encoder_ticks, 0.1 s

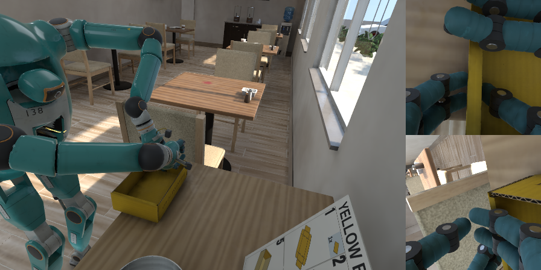R joints 72 20 -63 50 -53 49 -68, 558 117 87, 0 87 -49, -18 -48 -86, 0, tips 0 -11 145, 12 4 144, -12 8 146. L joints 95 43 -110 104 -129 54 11, 502 109 25, 44 -1 -90, -1 -100 1, 7, tips 0 12 145, 12 -12 146, -12 -11 146. Torso joints 480. Base. Camera 818 -531 553, -24 84 -48, 95 30 6
2866,2280,1328,2612,1448,2602,1272,0,0,-11,145,12,4,144,-12,8,146,3126,2538,801,3233,585,2657,2173,7,0,12,145,12,-12,146,-12,-11,146,480,0,0,2048

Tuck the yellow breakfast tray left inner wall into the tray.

2863,2275,1328,2603,1447,2604,1264,16,0,-11,145,12,27,150,-12,19,149,3130,2541,802,3235,586,2657,2172,4,0,11,145,12,-11,146,-12,-9,145,479,0,0,2048
